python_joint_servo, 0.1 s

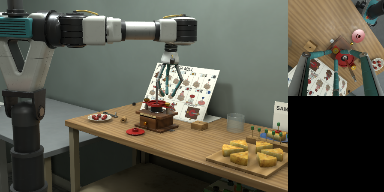R joints 91 71 -95 104 91 -84 -46, 535 -439 179, 2 5 -100, 20 98 5, 36, tips 0 -24 200, 21 13 200, -21 12 200. Torso joints 506. Base. Camera -1251 -803 566, 94 25 -21, 26 -96 1
arm.servo_j([1.596, 1.242, -1.656, 1.815, 1.587, -1.466, -0.802])
arm.gripper.move(0.036)
arm.move_thumb(0.000, -0.024, 0.200)
arm.move_index(0.021, 0.013, 0.200)
arm.move_middle(-0.021, 0.012, 0.200)
torso.move(0.506)
base.move(0.000, 0.000, 0.000)

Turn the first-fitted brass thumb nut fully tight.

arm.servo_j([1.552, 1.240, -1.669, 1.813, 1.557, -1.415, -0.807])
arm.gripper.move(0.035)
arm.move_thumb(0.000, -0.025, 0.200)
arm.move_middle(-0.020, 0.013, 0.200)
